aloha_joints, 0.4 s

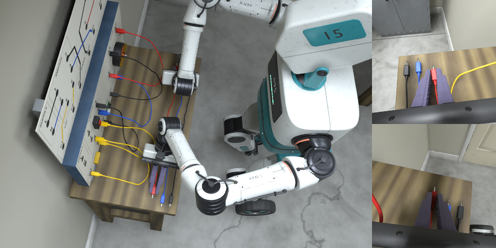R joints 102 12 -130 99 -91 91 -3, 421 -226 20, 4 -64 -77, -100 4 -9, 12. L joints 92 20 -117 91 -111 97 -24, 503 242 20, 18 62 -76, 98 -18 9, 12. Torso joints 326. Camera 503 537 1464, -7 -35 -93, -100 1 7
[1.602, 0.341, -2.047, 1.587, -1.937, 1.700, -0.414, 0.09, 1.783, 0.209, -2.269, 1.736, -1.581, 1.587, -0.044, 0.09, 0.326]

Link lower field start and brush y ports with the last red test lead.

[1.649, 0.361, -2.024, 1.641, -1.912, 1.731, -0.415, 0.00, 1.831, 0.228, -2.246, 1.779, -1.557, 1.614, -0.053, 0.00, 0.326]
